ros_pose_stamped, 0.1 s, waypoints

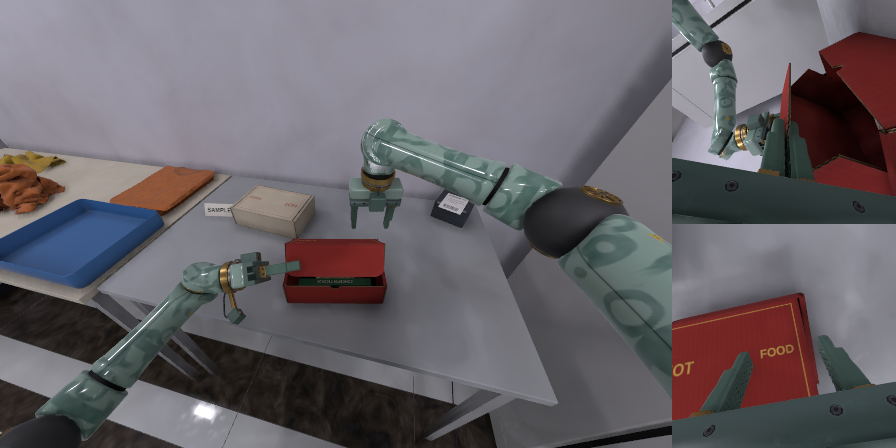R 599 -86 185, 9 0 -100, 1 -100 0, 70. L 487 90 153, 13 -99 11, 65 0 -76, 2. Base. Head 0 40. Camera 166 0 546, 76 0 -65, 0 -100 0
right_pose: {position: {x: 0.5985, y: -0.0860, z: 0.1847}, orientation: {x: -0.999, y: -0.004, z: -0.046, w: 0.001}}
right_gripper: {position: 0.0705}
left_pose: {position: {x: 0.4872, y: 0.0903, z: 0.1528}, orientation: {x: 0.188, y: 0.638, z: -0.683, w: 0.301}}
left_gripper: {position: 0.0022}
base: {forward: 0.0000, left: 0.0000, turn_left: 0.000}
head: {pan: -0.001, tilt: 0.701}

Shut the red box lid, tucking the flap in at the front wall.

right_pose: {position: {x: 0.5992, y: -0.0095, z: 0.1578}, orientation: {x: -0.998, y: -0.002, z: -0.058, w: 0.000}}
left_pose: {position: {x: 0.4885, y: 0.0899, z: 0.1526}, orientation: {x: 0.201, y: 0.632, z: -0.678, w: 0.316}}
left_gripper: {position: 0.0000}
base: {forward: -0.0001, left: -0.0006, turn_left: 0.001}
head: {pan: -0.014, tilt: 0.709}
